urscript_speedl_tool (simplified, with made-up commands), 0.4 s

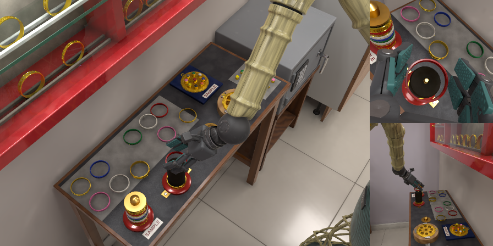R -30 1036 645, -69 72 7, 9 -1 100, 66. Base. Camera 1193, 0 80 60, 100 0 0

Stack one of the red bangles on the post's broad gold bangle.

speedl(in_tool([-0.039, 0.000, 0.041, 0.00, 0.00, 0.00]), a=5)
rq_move(113)
set_base([0.000, 0.000, 0.000])
